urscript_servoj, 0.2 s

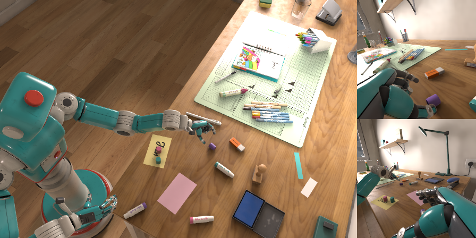R joints 67 46 -27 113 -82 59 -134, 380 -47 123, -24 84 -49, 92 35 16, 63, tips 10 -8 81, 14 69 82, 3 70 83, -8 70 80, -19 69 68. L joints 72 23 0 67 -6 -71 71, 560 327 60, 68 -13 -72, -30 -95 -12, 28, tips 10 -5 82, 10 -57 83, 4 -29 49, -6 -26 43, -14 -26 39. Torso joints 126. Camera 680 -190 948, -24 50 -83, 88 47 3
servoj([1.1624, 0.8010, -0.4793, 1.9651, -1.4310, 1.0360, -2.3423]) # right
rq_move(0) # right
set_thumb([0.010, -0.008, 0.081]) # right
set_index([0.014, 0.069, 0.082]) # right
set_middle([0.003, 0.070, 0.083]) # right
set_ring([-0.008, 0.070, 0.080]) # right
set_little([-0.019, 0.069, 0.068]) # right
servoj([1.2626, 0.3945, -0.0083, 1.1726, -0.1004, -1.2372, 1.2419]) # left
rq_move(144) # left
set_thumb([0.010, -0.005, 0.082]) # left
set_index([0.010, -0.057, 0.083]) # left
set_middle([0.004, -0.029, 0.049]) # left
set_ring([-0.006, -0.026, 0.043]) # left
set_little([-0.014, -0.026, 0.039]) # left
set_torso([0.126])

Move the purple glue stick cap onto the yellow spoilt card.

servoj([1.1615, 0.8007, -0.4797, 1.9643, -1.4311, 1.0359, -2.3433]) # right
servoj([1.2578, 0.3785, -0.0213, 1.0453, -0.1227, -1.0991, 1.2684]) # left
rq_move(165) # left
set_thumb([0.010, -0.009, 0.082]) # left
set_index([0.010, -0.052, 0.083]) # left
set_middle([0.004, -0.029, 0.048]) # left
set_ring([-0.006, -0.026, 0.042]) # left
